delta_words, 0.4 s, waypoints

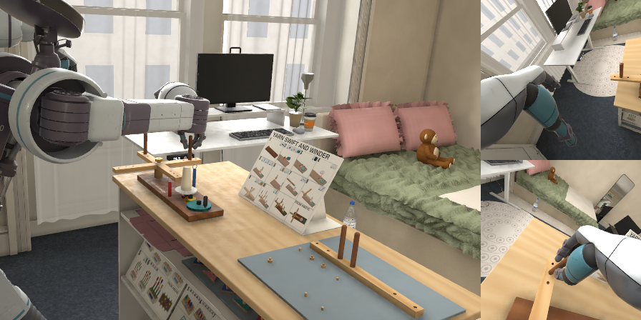R -178 599 2137, 0 100 0, 90 0 44, 16, tips 21 40 153, 34 76 155, 9 76 155. L -686 374 2094, 0 100 0, -19 0 -98, 119, tips 21 14 152, 30 -130 154, 6 -130 154. Base. Camera 755, 2 29 96, 100 -7 0

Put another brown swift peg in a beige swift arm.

R right 11 up 61 near 15 tipaway 0 open 8t500496500i500504500m500504500 L left 1 tipaway 0 B500500500
